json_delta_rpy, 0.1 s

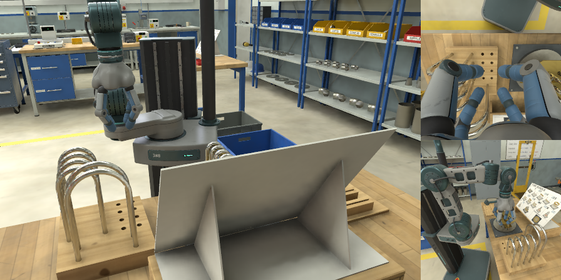R 394 -62 275, 0 1 -100, 40 92 1, 42, tips 0 -30 157, 30 0 157, 0 30 157, -30 0 157. Base. Camera 1240 204 561, -93 -3 -37, -2 100 -2

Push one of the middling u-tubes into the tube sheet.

{"arm": {"position": {"x": 9.6, "y": -23.3, "z": -2.0}}}
